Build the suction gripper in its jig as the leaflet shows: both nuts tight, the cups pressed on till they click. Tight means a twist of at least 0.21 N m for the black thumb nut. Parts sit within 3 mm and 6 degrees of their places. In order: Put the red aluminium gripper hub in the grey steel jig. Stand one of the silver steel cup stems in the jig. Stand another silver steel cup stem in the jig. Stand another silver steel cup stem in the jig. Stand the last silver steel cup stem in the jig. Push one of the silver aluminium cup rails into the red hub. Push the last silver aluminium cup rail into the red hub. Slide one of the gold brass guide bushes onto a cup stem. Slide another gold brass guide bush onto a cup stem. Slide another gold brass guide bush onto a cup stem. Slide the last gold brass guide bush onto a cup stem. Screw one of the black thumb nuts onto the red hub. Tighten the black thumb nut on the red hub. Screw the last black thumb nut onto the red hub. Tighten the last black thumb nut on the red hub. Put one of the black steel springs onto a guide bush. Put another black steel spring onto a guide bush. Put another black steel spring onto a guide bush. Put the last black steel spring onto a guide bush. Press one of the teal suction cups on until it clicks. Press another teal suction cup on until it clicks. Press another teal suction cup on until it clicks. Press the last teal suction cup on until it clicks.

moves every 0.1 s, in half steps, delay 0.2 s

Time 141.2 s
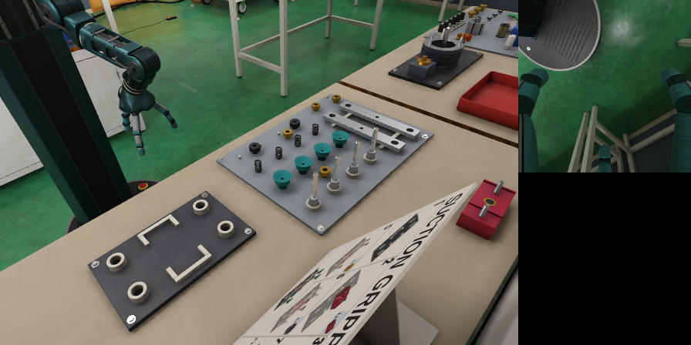C541 R408638463500600500588500453148t500416653i573542653m427542653e370553483

hold
R502500501500498500500t500506500i495497500m505497500
R503498499500494500500t500512500i490494500m510494500
R508498496500488500500t500511500i490494500m510494500
R513496494499480497500t500509500i491495500m509495500
R516494490499472497500t500506500i491495500m509495500
R520492490499468497500t500505500i491495500m509495500
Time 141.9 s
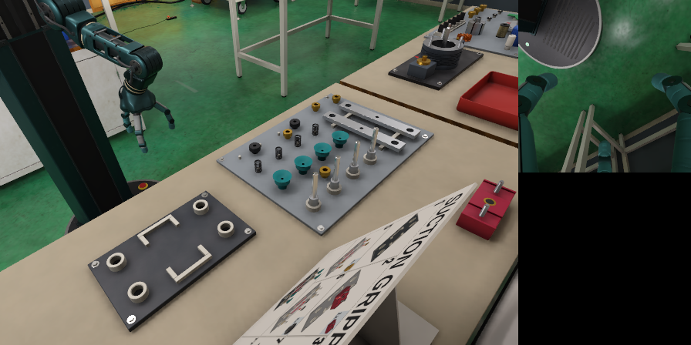C541 R410637462501600500592499462125t500429653i561535653m439535653e372553483

R521490492500464500500t500505500i491495500m509495500
R520488492500464500500t500507500i491495500m509495500
R522486490498464499500t500508500i497498500m503498500
R522486490498464499500t500508500i496498500m504498500
R521486492500464500500t500501500i499500500m501500500
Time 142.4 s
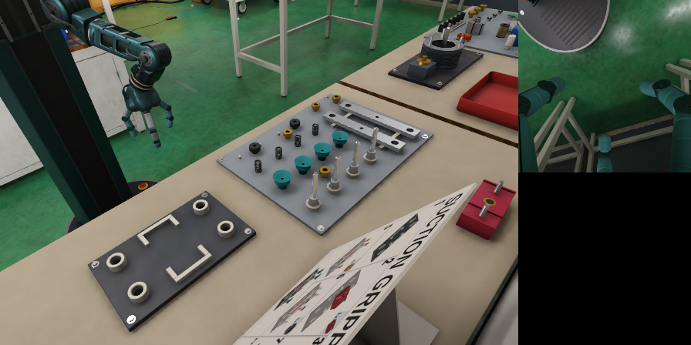C541 R415634460502600500600498494099t500439653i549528653m451528653e375552483

R521484492500464500500t500499500i494496500m506496500
R521482492498464499500t500499500i498499500m502499500
R521482492498462499500t500505500
R520482492500464500500
R520480492500464500500t500503499i496498499m504498499
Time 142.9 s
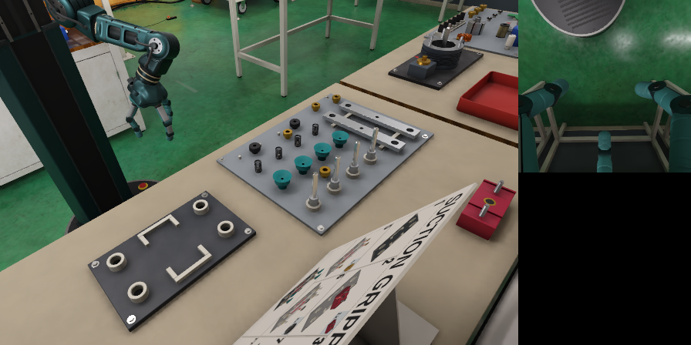C541 R421630458502600500595498530091t500443653i545526653m455526653e378551484

R521478492498464499500t500506500i490494499m510494499
R519478494498464499500t500501500i502501500m498501500
R519478494500464500500
R519478494500464500500
R521478494500464500500
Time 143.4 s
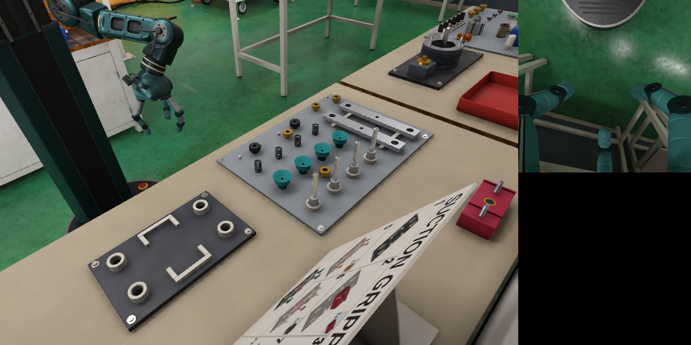C541 R427624456502600501579498561086t500448653i544525653m456525653e378551485

R519478494498464499500
R519478494498464499500
R518478496500464500500
R521476494500464500500
R521478494498464499500
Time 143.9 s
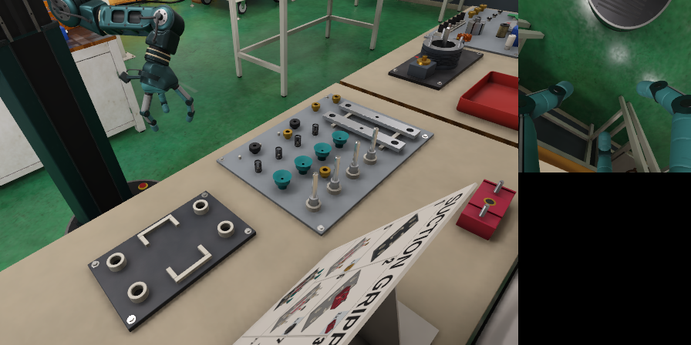C541 R432617454501600501553498585090t500447653i546527653m454527653e378552486

R520478492498462499500
R520478492500464500500
R520478492500464500500
R519478494500464500500
R519478494500464500500
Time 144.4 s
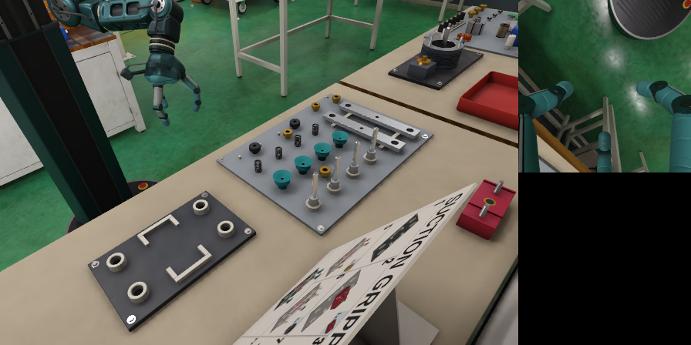C541 R438611452501600501520499598090t500447653i546527653m454527653e377552486

R520476492501464498500
R520476492499464497500
R519478494498464499500
R519478494500464500500
R521476494500464500500
